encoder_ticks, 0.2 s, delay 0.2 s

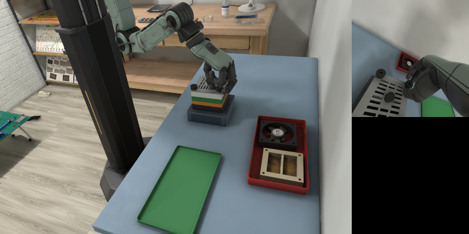R joints 16 3 117 7 -84 -11, 563 -96 154, -1 0 -100, 100 -8 0, 29, tips 19 32 149, 31 80 150, 9 80 149, -13 49 77. Torso joints 757. Camera 876 -818 623, -46 66 -60, 86 50 -12
2233,2084,3375,2127,1096,1929,29,19,32,149,31,80,150,9,80,149,-13,49,77,757

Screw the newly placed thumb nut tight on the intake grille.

2326,2160,3279,2383,978,1529,20,19,38,149,31,75,150,8,76,149,-13,49,80,757
